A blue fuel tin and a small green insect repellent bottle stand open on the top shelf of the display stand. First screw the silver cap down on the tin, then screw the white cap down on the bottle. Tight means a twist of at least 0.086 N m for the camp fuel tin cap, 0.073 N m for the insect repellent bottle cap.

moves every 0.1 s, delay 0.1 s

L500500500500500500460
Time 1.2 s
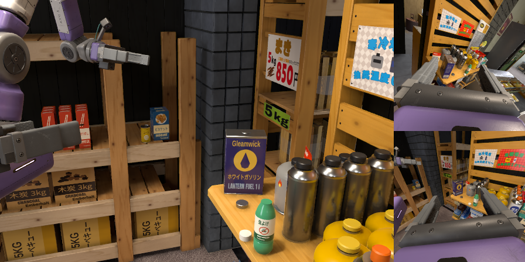C520 R456537360560507580579481442094e386467320 L462535507588507454456479413094e405464501

L503502498502500501460
L507505494504500502460
L514510487508501503460
L523517480513502505465
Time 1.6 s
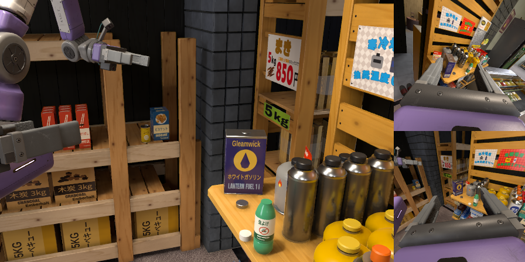C520 R456537360560507580579481442094e386467320 L465537504588512454456483412059e406463499

L530522475516502507500
L534525470519503508500
L535526469520504508500
L535526470520505509500
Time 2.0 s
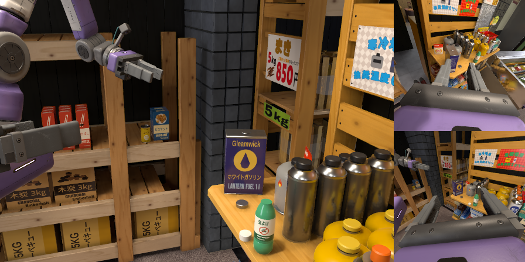C520 R456537360560507580579481442094e386467320 L480548491583534456453503412039e409460494

L535526470520506509500
L535526470520507509500
L535526470519508510500
L535526470518508510500
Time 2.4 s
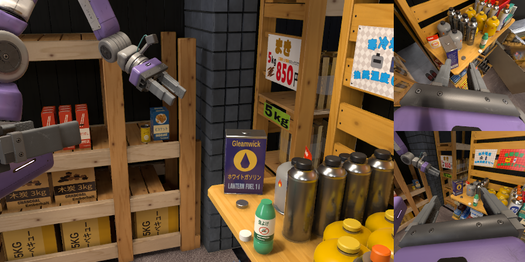C520 R456537360560507580579481442094e386467320 L495560477572557461441521422039e416461492

L535526470518509509500
L535526470518510510500
L530522474515509509500e529518501
L522516481511506507500e526512493
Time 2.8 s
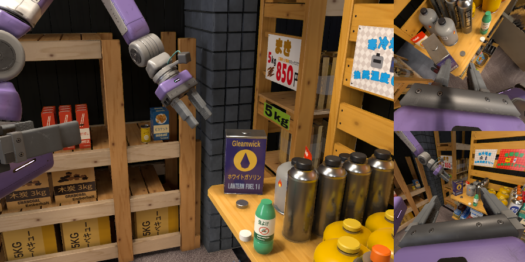C520 R456537360560507580579481442094e386467320 L510571464558575468427530438039e430468492

L517513487509505506500e526504478
L517512486508506505500
L518514484508506506500
L519516483509507507500e531506451
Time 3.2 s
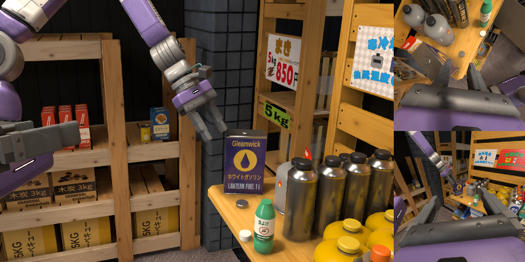C520 R456537360560507580579481442094e386467320 L518577458549583474420531449039e442470478

L520516483510509508500e529511452
L519521486511510509500
L518527490513512511500
L516531494513515513500
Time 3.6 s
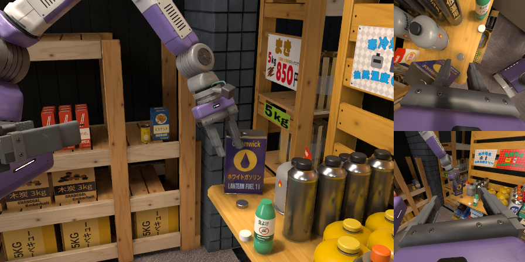C520 R456537360560507580579481442094e386467320 L526586451533593482409526468039e455478456

L513533499513516514500
L511532503512516514500
L509530503510515514500
L507524502508512512500
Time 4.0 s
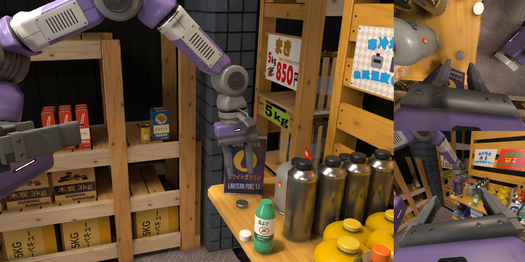C520 R456537360560507580579481442094e386467320 L531600451509599495400508494039e466498444

L505517501505508508500
L504510500503505504500
hold
hold
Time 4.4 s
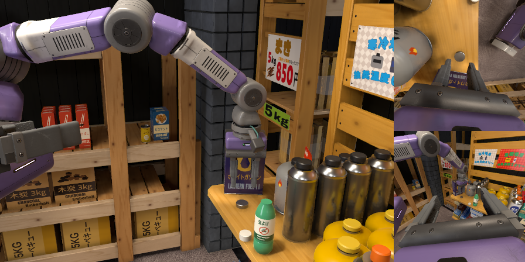C520 R456537360560507580579481442094e386467320 L533605452500600500400500504039e469508443

hold
L500500500
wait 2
L500504500
L500509500
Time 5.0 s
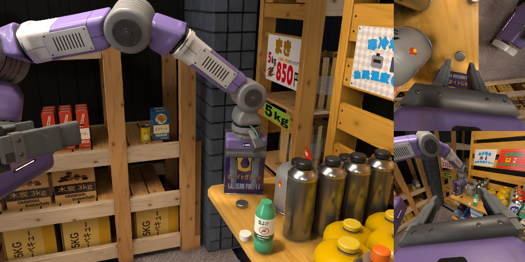C520 R456537360560507580579481442094e386467320 L533605452501600500400501503039e469508443

L500518500
L500525500
L500526500
L500522499500500500495
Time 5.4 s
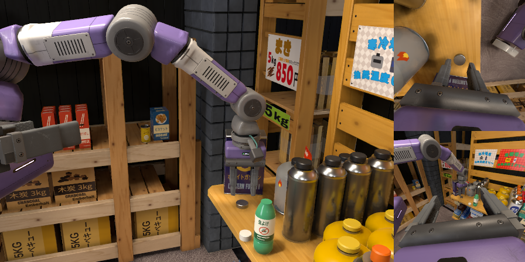C520 R456537360560507580579481442094e386467320 L533614452500600500400500503039e470515443

L500516500
L500509500
L500504500
L500501500500500500495
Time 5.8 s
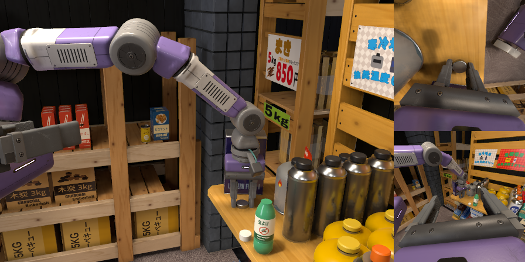C520 R456537360560507580579481442094e386467320 L533620452500600500400500503034e471519443

hold
L500501500500500500495
hold
L500501500500500500495
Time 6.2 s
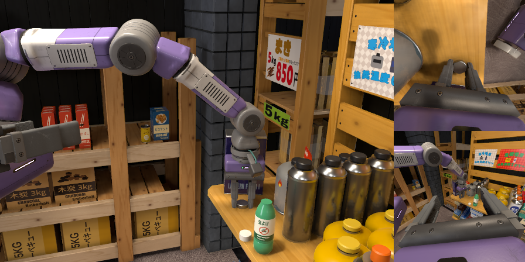C520 R456537360560507580579481442094e386467320 L533620452500600500400500503030e471519443

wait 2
L500497500
L500490500
L501477498
L500466496
L499456494
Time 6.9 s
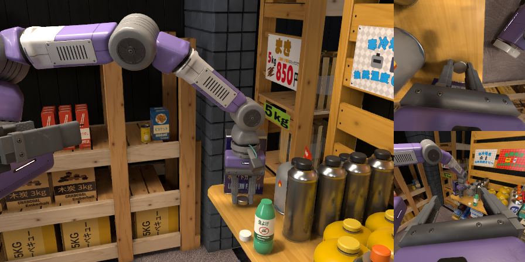C520 R456537360560507580579481442094e386467320 L533613451500600500400500503030e470512443

L499451493
L499448492
L499448493500499501500
L500453499500493501500
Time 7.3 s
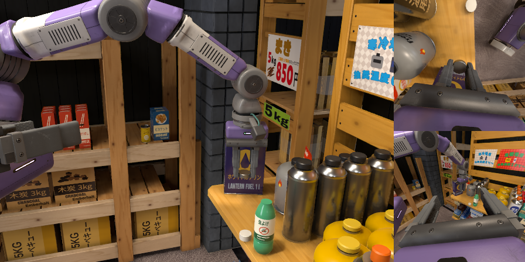C520 R456537360560507580579481442094e386467320 L532591448500600500400500503030e465497441

L501461507500485500500
L502472518500474500500
L503481529500463500500
L505488536500456500500
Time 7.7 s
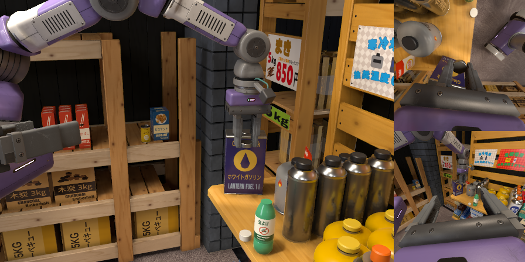C520 R456537360560507580579481442094e386467320 L533576453500600500404500473030e463492443

L506492539500453500500
L504495536500457500500
L503496529500465500500
L503497519500477500500
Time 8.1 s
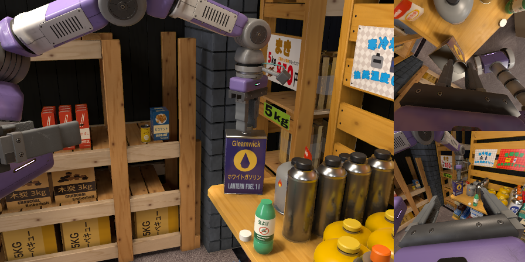C520 R456537360560507580579481442094e386467320 L535572469500600500441500419030e465495449

L501498511500487500500
hold
hold
L500500500500500500500
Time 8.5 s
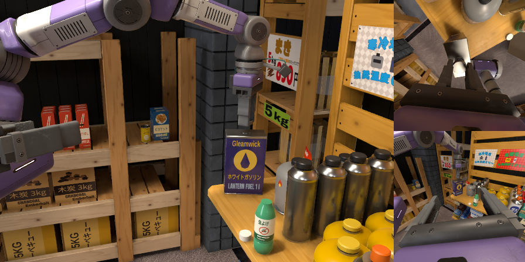C520 R456537360560507580579481442094e386467320 L535571473500600500456500410030e466496451

hold
hold
L500502500
L500505500
L500508500
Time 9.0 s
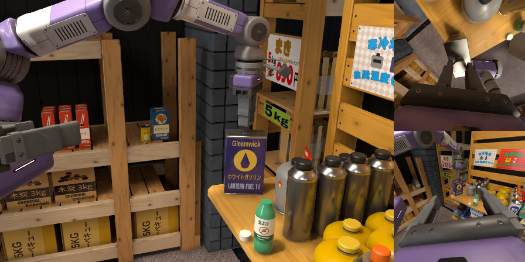C520 R456537360560507580579481442094e386467320 L535572473500600499456500410030e466497451

L499510500501499500500
L499510500
L499508499
L500505500
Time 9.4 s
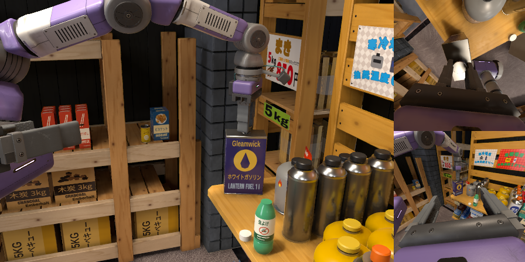C520 R456537360560507580579481442094e386467320 L535576473500600500457500410030e466498450

L500504500
hold
L500505499
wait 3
L500505499500509500500
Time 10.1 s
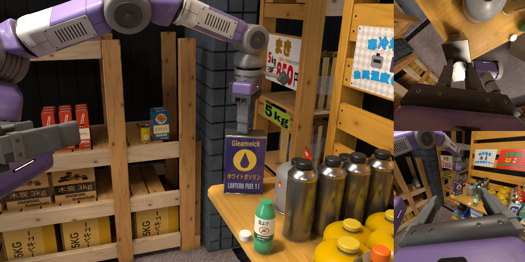C520 R456537360560507580579481442094e386467320 L535576473500600500457500410030e467498450

L500505499500519500500
L500505499500532500500
L500505499500544500500
L500505499500550501500
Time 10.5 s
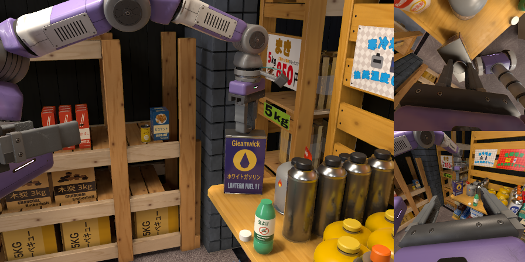C520 R456537360560507580579481442094e386467320 L535576473501600500421501438030e466497452

L500506500500552501500
L500506499499553500500
L500506499499554500500e501501505
L500506499500554501500
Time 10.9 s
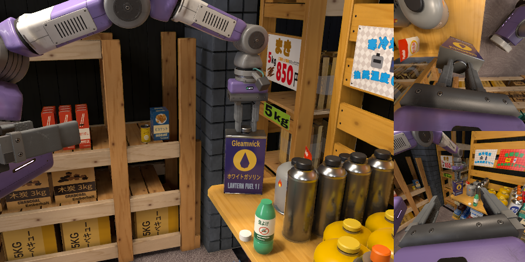C520 R456537360560507580579481442094e386467320 L535576473501600500401501513030e466496455

L500506499500554501500
L500506499500554500500
L500506499500553500500
L500506499500553501500
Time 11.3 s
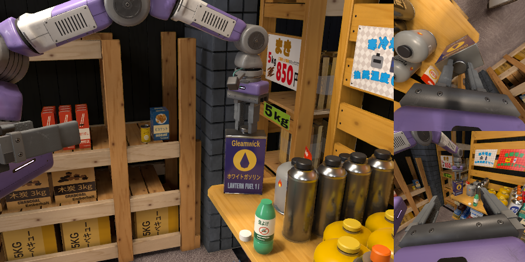C520 R456537360560507580579481442094e386467320 L536576473501600500440500580030e465496458

L500507499500554501500
L499507499500554501500
L499507499500554501500
L499507499500554501500
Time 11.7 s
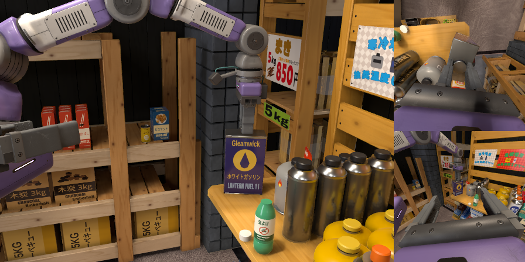C520 R456537360560507580579481442094e386467320 L536577473500600500517500599030e465496462

L499507499500553501500
L499507499500553501500
L499507500500554501500
L499508500500554501500
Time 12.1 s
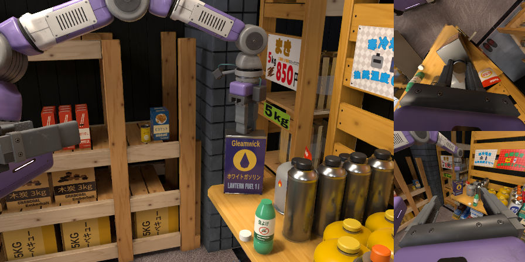C520 R456537360560507580579481442094e386467320 L536577473500600500583500556030e464496466

L499508500500553501500
L499508500500550501500
L499508500500546501500
L500508500500539501500
